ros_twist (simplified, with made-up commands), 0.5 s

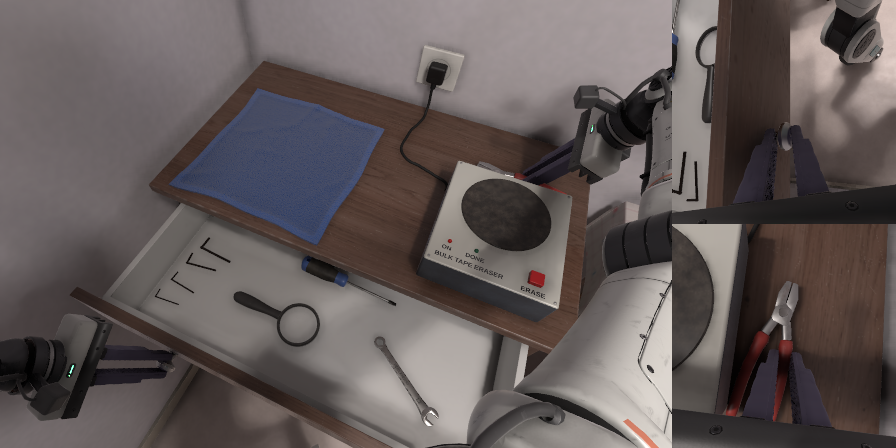R 408 -721 174, 31 17 -93, 68 -72 9, 15. L 349 26 61, 0 -51 -86, -76 56 -33, 18. Camera 120 -206 718, 50 -19 -84, -35 -94 1

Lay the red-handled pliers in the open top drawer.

right_twist: {linear: {x: 0.015, y: 0.014, z: 0.092}, angular: {x: 0.00, y: 0.00, z: 0.00}}
right_gripper: {position: 0.000}
left_twist: {linear: {x: 0.000, y: 0.000, z: 0.000}, angular: {x: 0.00, y: 0.00, z: 0.00}}
left_gripper: {position: 0.000}
